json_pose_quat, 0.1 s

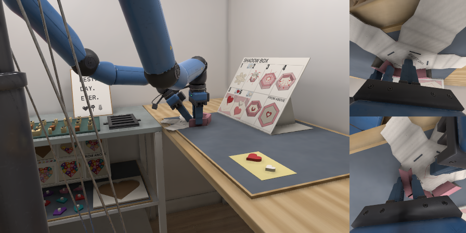R 575 -160 34, 4 3 -100, 75 66 6, 24. L 617 -98 28, 21 -54 -82, 93 36 0, 0. Base. Camera -394 -588 307, 85 47 -23, 48 -88 -4
{"right": {"position": [0.575, -0.160, 0.034], "rotation": [0.014, 0.414, 0.910, 0.024], "gripper": 0.024}, "left": {"position": [0.617, -0.098, 0.028], "rotation": [0.251, 0.541, 0.785, -0.171], "gripper": 0.000}, "base": [0.000, 0.000, 0.000]}

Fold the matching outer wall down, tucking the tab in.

{"right": {"position": [0.577, -0.160, 0.033], "rotation": [0.011, 0.414, 0.910, 0.024], "gripper": 0.018}, "left": {"position": [0.617, -0.098, 0.021], "rotation": [0.249, 0.541, 0.785, -0.169]}}
